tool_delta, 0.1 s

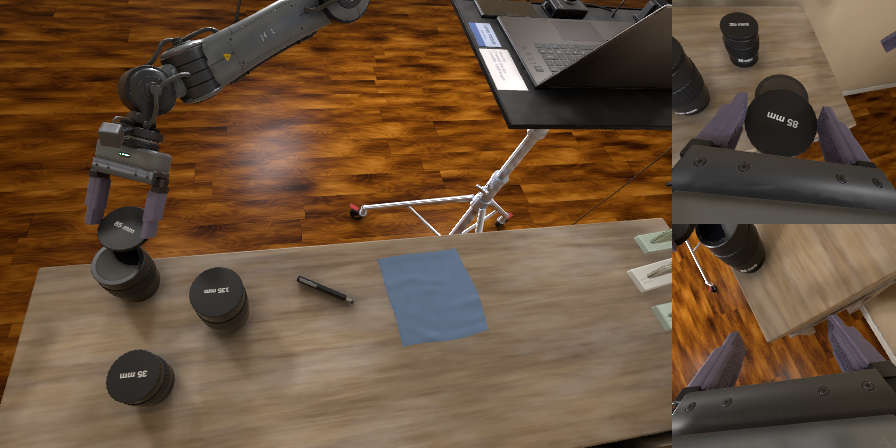R -496 542 201, 57 82 4, -18 17 -97, 94. L -284 527 293, -18 59 -79, -98 0 22, 79. Camera 1515, 9 86 51, 99 -10 0

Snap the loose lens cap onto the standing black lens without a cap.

R500500500 L517499529500500500490
